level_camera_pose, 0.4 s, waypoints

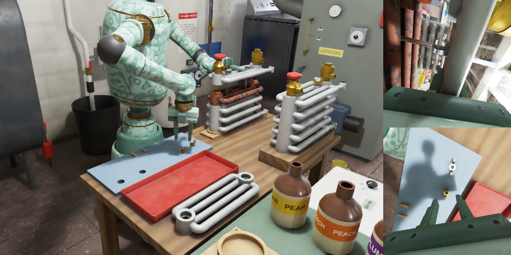R -24 546 1097, -1 100 0, 99 1 -15, 42. L 237 369 1412, 70 -2 -71, 0 -100 3, 23. Base. Camera 631, 1 42 91, 100 -2 0
R494636524499600500599501485042 L559592603570498429500400503023 B500500500

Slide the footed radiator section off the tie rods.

L559584603570497428499400503000
